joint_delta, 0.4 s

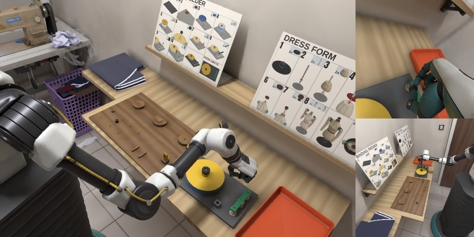R joints 17 39 78 7 -76 55, 465 -585 100, -1 0 -100, 48 -88 -1, 3, tips 18 33 106, 19 59 108, 6 45 63, -10 43 56, -22 41 51. Torso joints 435. Base. Camera -223 -662 919, 67 35 -66, 52 -85 8

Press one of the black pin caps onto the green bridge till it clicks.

R561494356463546539497t500503499i501495497m500499500r500500500l501499501 B500500500
